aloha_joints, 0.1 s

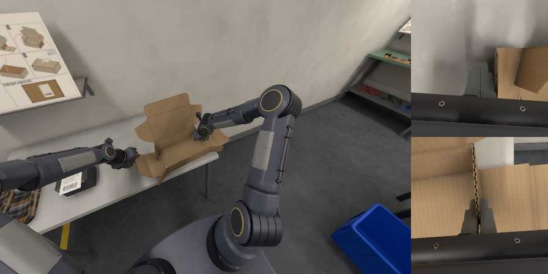R joints 24 38 23 102 -67 29 40, 564 -254 28, 43 3 -90, 6 -100 0, 2. L joints -1 40 6 99 -14 21 18, 557 98 42, 35 -33 -88, 1 -94 35, 0. Torso joints 412. Base. Camera 43 -35 664, 60 -30 -74, -45 -90 0
[-0.016, 0.697, 0.108, 1.734, -0.251, 0.369, 0.313, 0.00, 0.413, 0.660, 0.407, 1.775, -1.174, 0.507, 0.707, 0.02, 0.412, 0.000, 0.000, 0.000]

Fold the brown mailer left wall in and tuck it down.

[-0.115, 0.678, 0.071, 1.716, -0.252, 0.407, 0.383, 0.04, 0.418, 0.673, 0.431, 1.751, -1.129, 0.552, 0.657, 0.03, 0.412, 0.000, 0.000, 0.000]
